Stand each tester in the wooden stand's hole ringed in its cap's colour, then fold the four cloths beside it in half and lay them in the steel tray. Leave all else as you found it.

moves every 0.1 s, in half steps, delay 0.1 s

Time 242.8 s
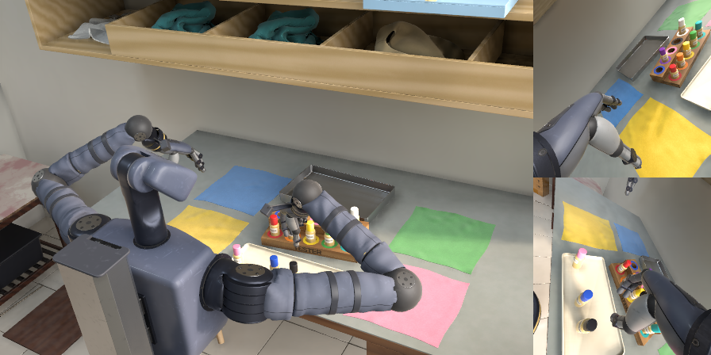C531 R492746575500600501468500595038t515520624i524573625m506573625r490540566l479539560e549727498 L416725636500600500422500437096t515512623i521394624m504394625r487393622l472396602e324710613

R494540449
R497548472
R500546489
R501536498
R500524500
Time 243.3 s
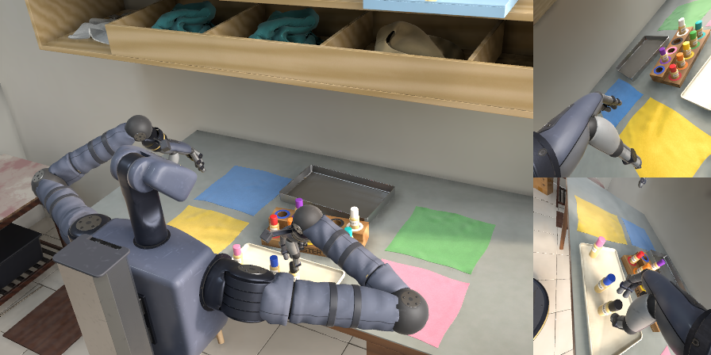C531 R491757565500600500468500595038t515520624i524573625m506573625r490540566l479539560e549729483 L416725636500600500422500437096t515512623i521394624m504394625r487393622l472396602e324710613

R500514500
hold
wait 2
Rt500507500i500493500m500493500
Rt500511500i500489500m500489500
Rt500511500i500489500m500489500
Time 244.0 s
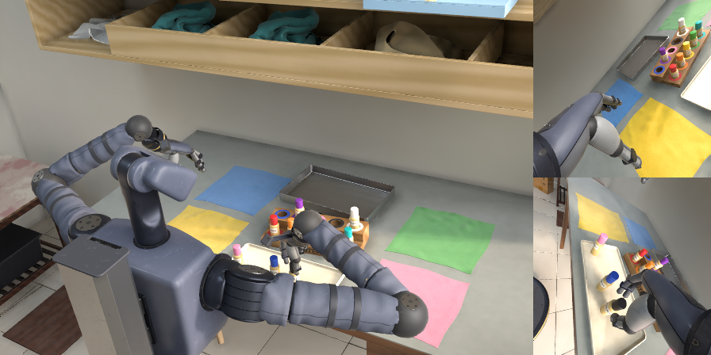C531 R491760565500600500468500595035t515521624i524572625m507572625r490540566l479539560e549730482 L416725636500600500422500437096t515512623i521394624m504394625r487393622l472396602e324709613

Rt500502500i499500500m499500500
Rt500504499i499498499m500498499l500501499
Rt501509497i499496498m500496498r500500497l501500497
Rt501512497i500493499m500493498l501500497
Ri500495499r500500497l501501497
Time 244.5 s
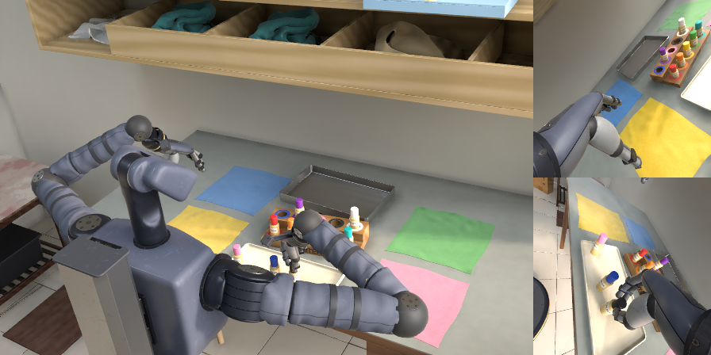C531 R491760565500600500468500595017t515531624i523562625m506564625r490540565l479539559e549730482 L416725636500600500422500437096t515512623i521394624m504394625r487393622l472396602e324709613

Rr500500497l501500497
Rt501510497i499495499m500493498r500500497l500500498
Rt501511497r500500497l500500498
Rr500500497l500500498
Rt501512496i499494498l500501498
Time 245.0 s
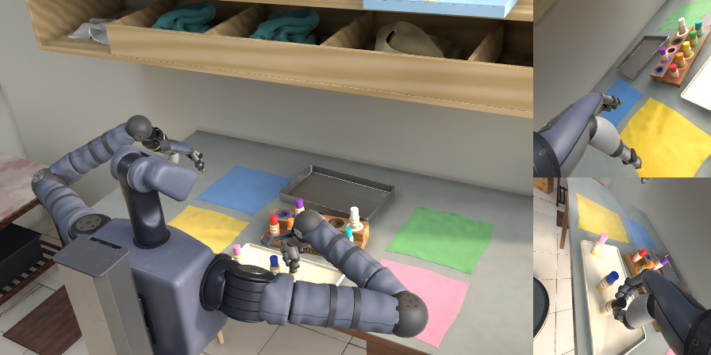C531 R491759565500600500468500595015t516532624i524561625m507563625r490540560l479539554e549730482 L416725636500600500422500437096t515512623i521394624m504394625r487393622l472396602e324709613

R500498500r500501498l500501498
R500494500i499495498
R500484500m499493497l500501499
R500472500r499501499l500501499
R500460500
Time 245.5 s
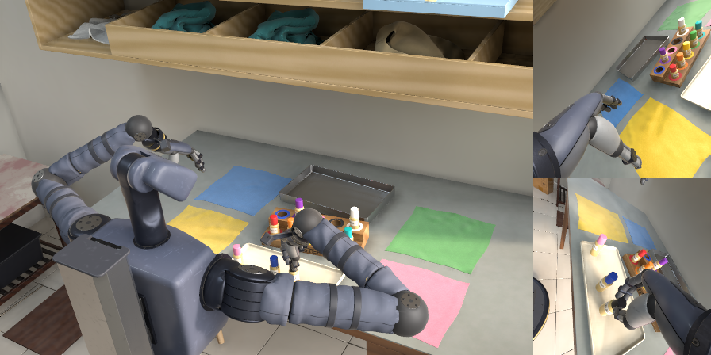C531 R491758565500600500468500595015t516532623i523561625m507563625r490540557l478541552e549729483 L416725636500600500422500437096t515512623i521394624m504394625r487393622l472396602e324710613

R500448500
R500436500t500512497r500502499
R498426499
R501422507e504464535
R511424520
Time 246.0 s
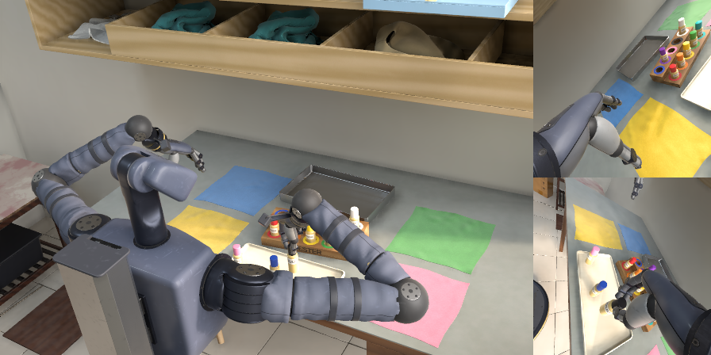C531 R491742565500600500468500595015t515532624i523561625m506562625r490542556l478541551e550724488 L416725636500600500422500437096t515512623i521394624m504394625r487393622l472396602e324709613

R525442537
R537472556
R544494568
R547502571
R547504571
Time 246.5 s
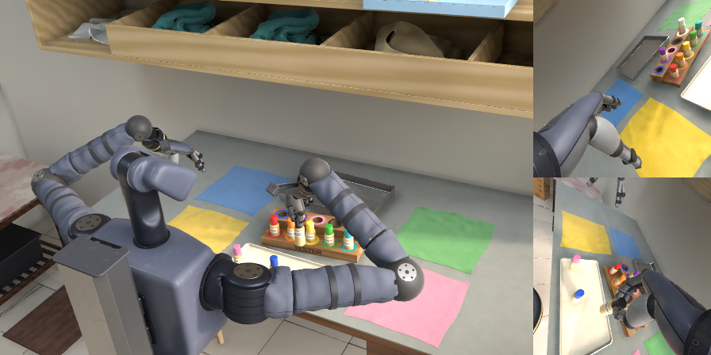C531 R499730577500600500468500595015t515532624i523561625m506562625r490543556l478541551e550720499 L416725636500600500422500437096t515512623i521394624m504394625r487393622l472396602e324709613

R546504573
R544502572
R545502570
R547502571
R547502571
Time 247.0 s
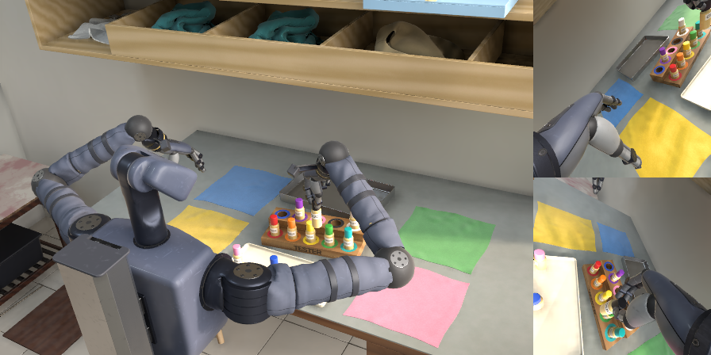C531 R511731597500600499468501595015t515532624i523561625m506562625r490543556l478541551e547721511 L416725636500600500422500437096t515512623i521394624m504394625r487393622l472396602e324709613

R545506570
R542512567e484492541
R537522556
R522540534
R511550516
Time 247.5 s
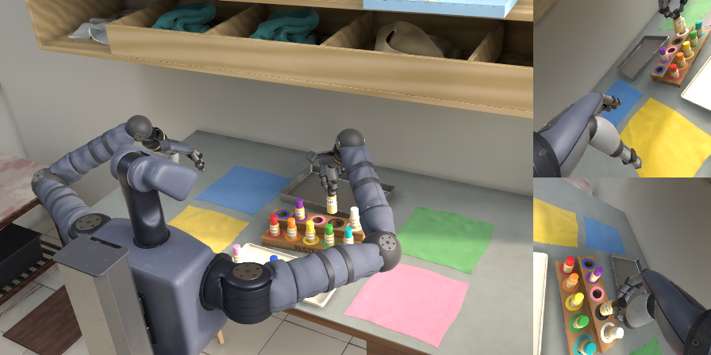C531 R523734616500600499468501595015t515532624i523561625m506562625r490543556l478541551e543720524 L416725636500600500422500437096t515512623i521394624m504394625r487393622l472396602e324709613

R505544504
R503532499
R498520499
R498512499
hold
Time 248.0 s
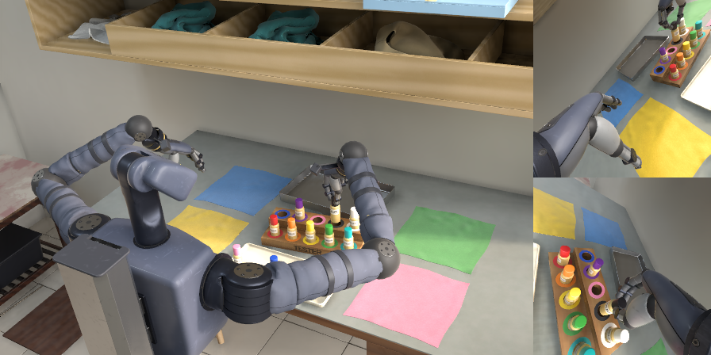C531 R525745618500600500468500595015t515532624i523561625m506562625r490543556l478541551e542725523 L416725636500600500422500437096t515512623i521394624m504394625r487393622l472396602e324709613

hold
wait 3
R501502498
R503506499
R503508499
R500508500
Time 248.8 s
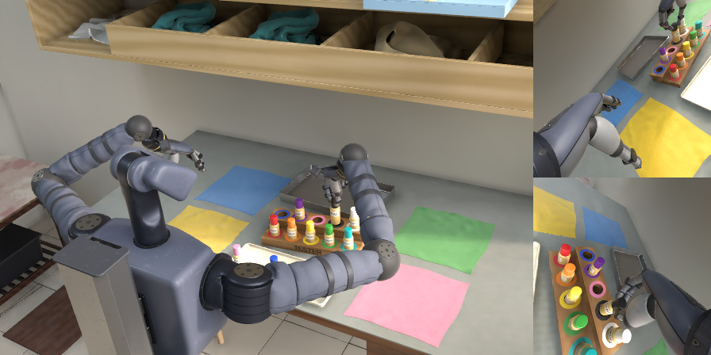C531 R525746618500600500468500595015t515532624i523561625m506562625r490543556l478541551e542726522 L416725636500600500422500437096t515512623i521394624m504394625r487393622l472396602e324709613

R498508499
R498508499
R501508498
R501510498
R500508500t499512496
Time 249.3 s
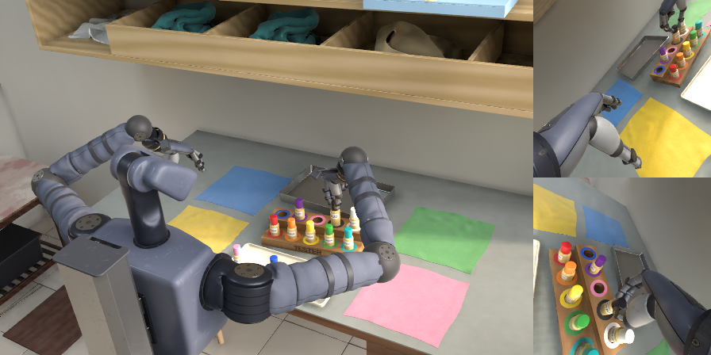C531 R525748618500600500468500595015t515532624i523561625m506562625r490543556l478541551e542727522 L416725636500600500422500437096t515512623i521394624m504394625r487393622l472396602e324709613

R500508500
R500508500
R500508500
R500508500
R500508500
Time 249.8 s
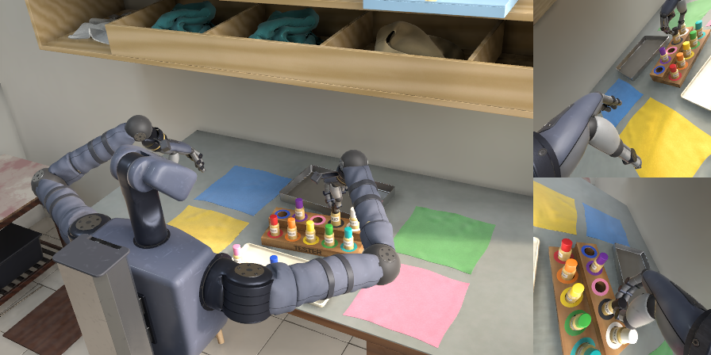C531 R525751618500600500468500595015t515532624i523561625m506562625r490543556l478541551e542728521 L416725636500600500422500437096t515512623i521394624m504394625r487393622l472396602e324709613

hold
hold
hold
Rt500507498i500497499m500496498
Rt500501500i500499500m500499500
Rt500499500i500502500m500501500
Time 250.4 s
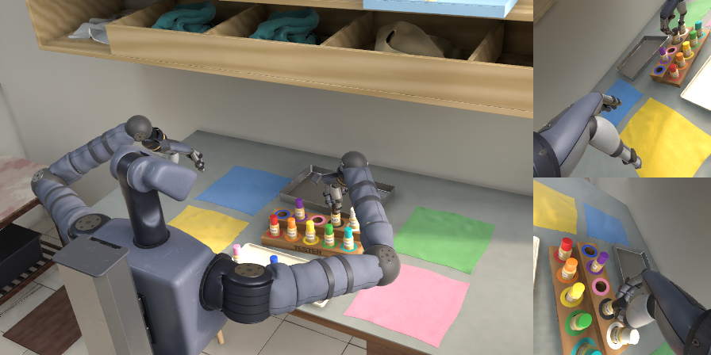C531 R525752618500600500468500595015t515531624i523561625m506562625r490543556l478541551e542729521 L416725636500600500422500437096t515512623i521394624m504394625r487393622l472396602e324709613

Rt500498500i500503500m500503500
Rt500497500i500504500m500504500
R500502500t500493500i500508500m500508500r500499502l500499501
Rt500492500i500509500m500508500r500500504l500499503
Rr500499503
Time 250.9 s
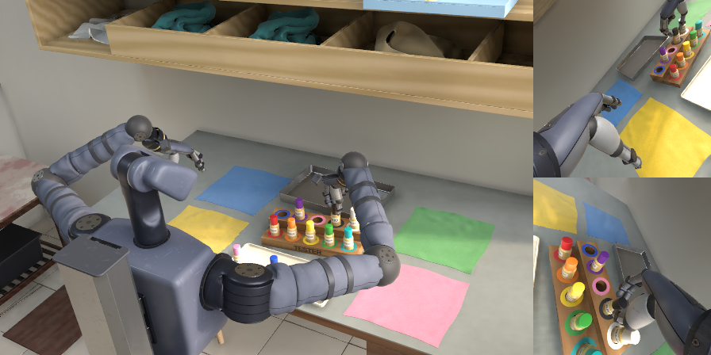C531 R525752618500600500468500595028t514526624i523567625m506569625r490542557l478541552e542729521 L416725636500600500422500437096t515512623i521394624m504394625r487393622l472396602e324709613

Rr500498506l501499505
Ri500502501
Rr500499505l500500503
Rt501499500r500500502l500500502
Rr500500502l500500502
hold
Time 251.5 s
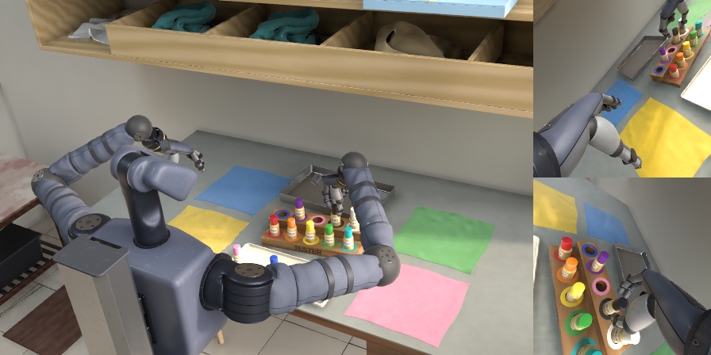C531 R525752618500600500468500595038t515521624i524574626m506573625r490540565l478540558e542729521 L416725636500600500422500437096t515512623i521394624m504394625r487393622l472396602e324709613

hold
R501494498
R501488498l501499501
R500476500
R499466502
R495454498
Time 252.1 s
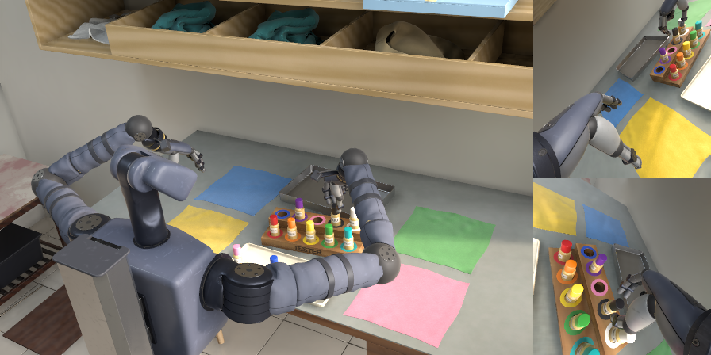C531 R525748618500600500468500595038t515521624i524574626m506573625r490540566l479539560e542728522 L416725636500600500422500437096t515512623i521394624m504394625r487393622l472396602e324709613

R484450493
R459466484e504480500
R434486475
R423500470
R422508470
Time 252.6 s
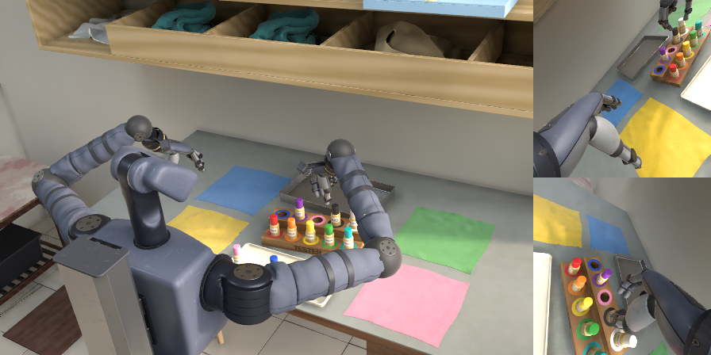C531 R514740614500600500468500595038t515521624i524574626m506573625r490540566l479539560e543723522 L416725636500600500422500437096t515512623i521394624m504394625r487393622l472396602e324710613

R422510470
R422510470
R420510469
R420510469
R422510470
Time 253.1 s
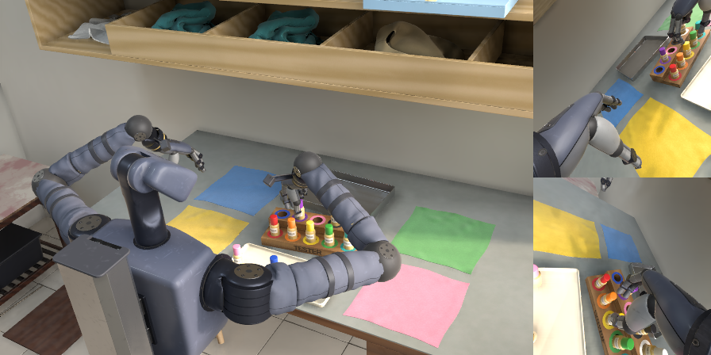C531 R492743605500600500468500595038t515521624i524574626m506573625r490540566l479539560e543726522 L416725636500600500422500437096t515512623i521394624m504394625r487393622l472396602e324710613

R422510470
R420510469
R420508469
R422508470
R422510470
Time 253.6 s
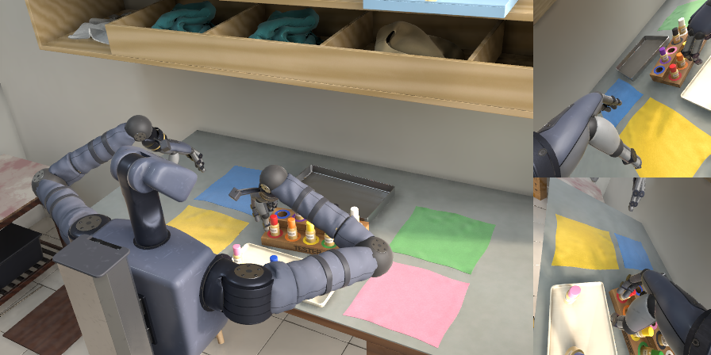C531 R470745596500600500468500595038t515521624i524574626m506573625r490540566l479539560e539728528 L416725636500600500422500437096t515512623i521394624m504394625r487393622l472396602e324710613

R423512470e473496541
R429518473
R450532480
R472546490
R489546495
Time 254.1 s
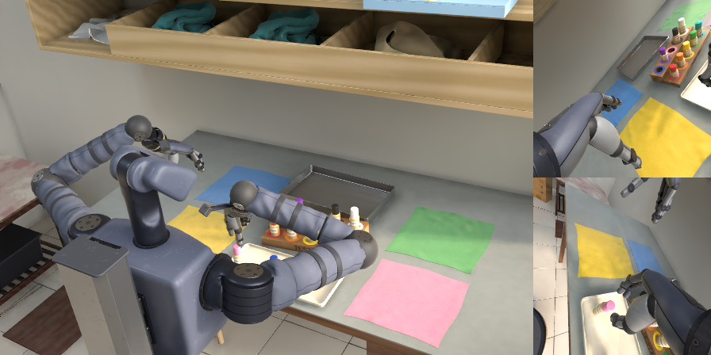C531 R453752589500600500468500595038t515521624i524574626m506573625r490540566l479539560e532729538 L416725636500600500422500437096t515512623i521394624m504394625r487393622l472396602e324709613

R497540497
R500526500
R500514500
R500506500
hold
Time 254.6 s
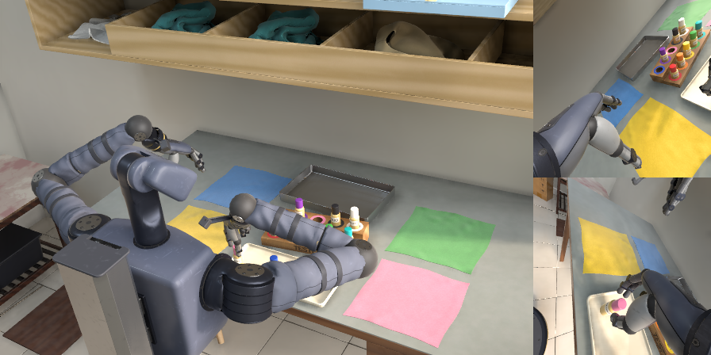C531 R452760589500600500468500595038t515521624i524574626m506573625r490540566l479539560e532735536 L416725636500600500422500437096t515512623i521394624m504394625r487393622l472396602e324709613

hold
Rt500507501i500491500m500493501
Rt500511501i500487500m500489501
Rt500511500i500487500m500488500
Rt500505500i500493500m500494500
Ri500498499m500498499
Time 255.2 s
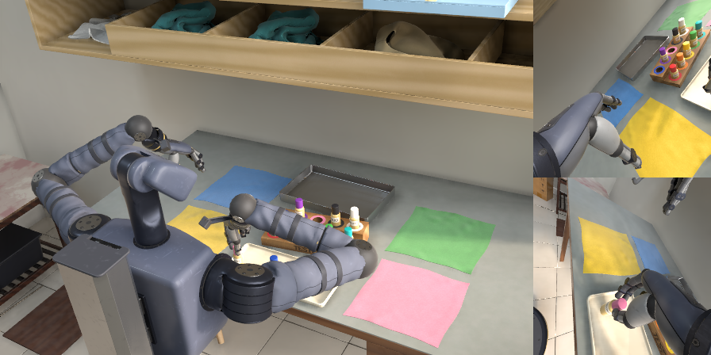C531 R452760589500600500468500595017t515530625i524561626m506563626r490540566l479539560e532735536 L416725636500600500422500437096t515512623i521394624m504394625r487393622l472396602e324709613

Rt500506498i500498499m500497499r500500499l500500499
Rt501512496i499496498m500495497r500500497l500500498
Rt501515495i499494498m500493497l501500497
Rt500511496i499495498m500494497r500500497
Rt500508498i499496499m500495498r500500497l501501497
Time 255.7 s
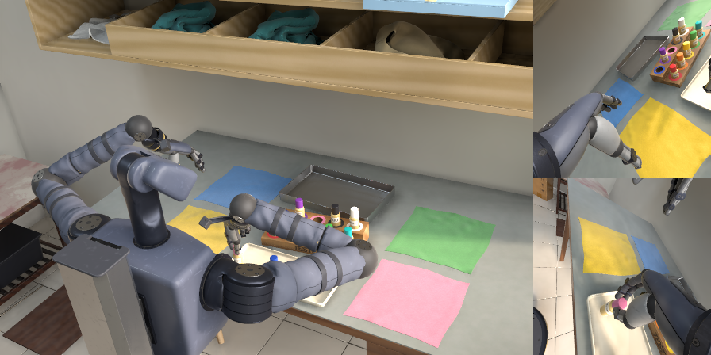C531 R452760589500600500468500595014t516532624i524560625m506562625r490540563l479539557e532735536 L416725636500600500422500437096t515512623i521394624m504394625r487393622l472396602e324709613

Rr500500497
Rr500500497l500500498
Rr500500497l500500498
hold
Rr500501498l500501498
R500498500
R500492500
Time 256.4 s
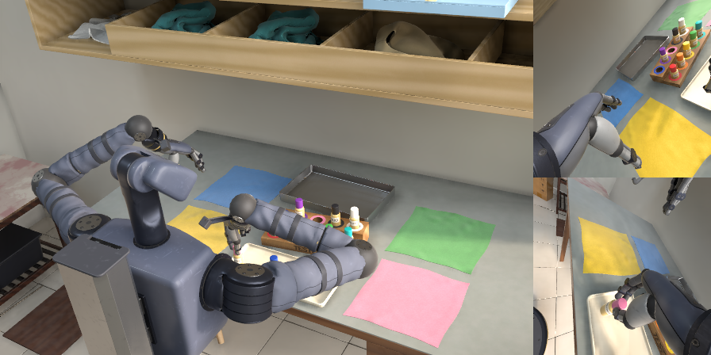C531 R452760589500600500468500595015t515531624i523560625m506562625r491540558l479540553e532735536 L416725636500600500422500437096t515512623i521394624m504394625r487393622l472396602e324709613

R500480500r499501499l500501499
R500468500
R500454500
R500442500r500501499l500501499
R500430500t500510497m500494498
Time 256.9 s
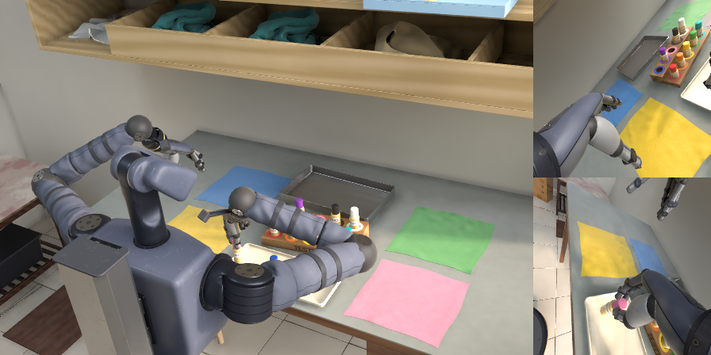C531 R452753589500600500468500595015t515531624i523560625m506562625r490541557l478541552e531731538 L416725636500600500422500437096t515512623i521394624m504394625r487393622l472396602e324709613

R500418500t500512496i499495498r500501499
R511420505t501513496i499494498m500493497r500501499
R531432518
R554456531
R570482540
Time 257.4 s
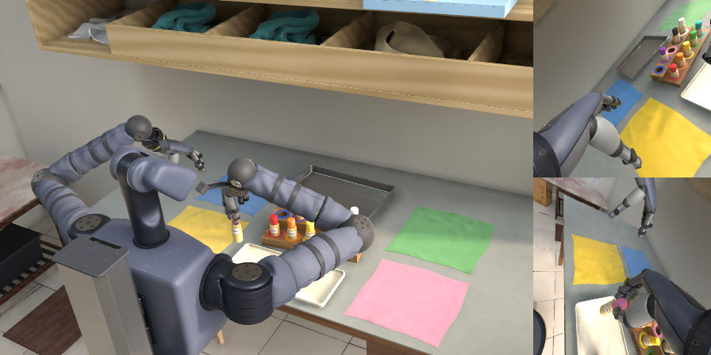C531 R455733591500600500468500595014t515532624i523559625m506562625r490543556l478542551e531719541 L416725636500600500422500437096t515512623i521394624m504394625r487393622l472396602e324709613

R577498543
R579502544
R579504544
R576502545
R576502545
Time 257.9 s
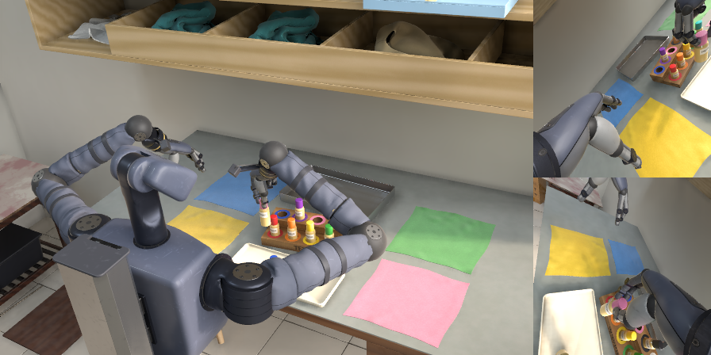C531 R476731603500600500468500595014t516532624i523559625m506562625r490543556l478542551e537721533 L416725636500600500422500437096t515512623i521394624m504394625r487393622l472396602e324709613

R576502545
R579504544e506494492
R579502544
R577504543
R573508543
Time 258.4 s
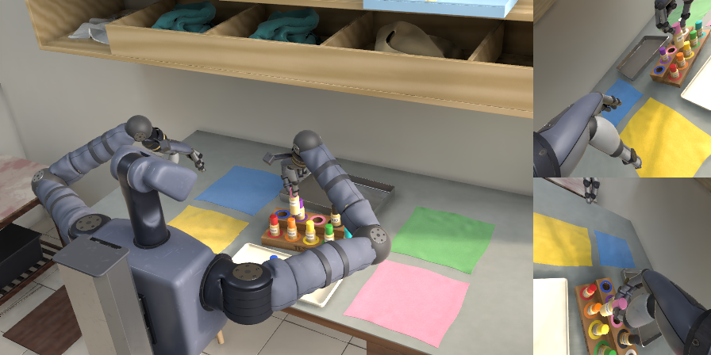C531 R497732615500600499468501595014t516532624i523559625m506562625r490543556l478542551e539720531 L416725636500600500422500437096t515512623i521394624m504394625r487393622l472396602e324710613

R561522536
R540540522
R521550512
R509546504t500510497i499496498
R503536499t500508498i500497499m500495498
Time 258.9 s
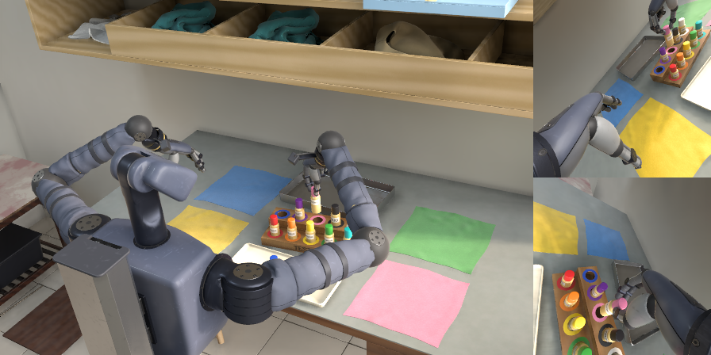C531 R511740624500600500468500595014t516532624i523559625m506562625r490543556l478542551e538724532 L416725636500600500422500437096t515512623i521394624m504394625r487393622l472396602e324710613

R499522497
R498510499
hold
R500500500
hold
hold
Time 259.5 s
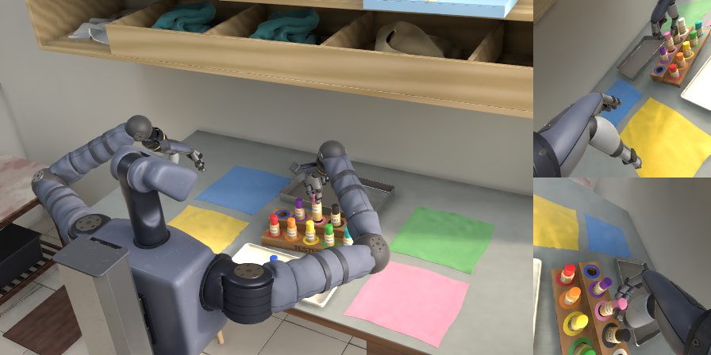C531 R512746624500600500468500595015t515531624i524560625m506562625r490543556l478542551e538727530 L416725636500600500422500437096t515512623i521394624m504394625r487393622l472396602e324710613

hold
R498500499
R498504499
R500508500
R500510500
R500510500
R500508500
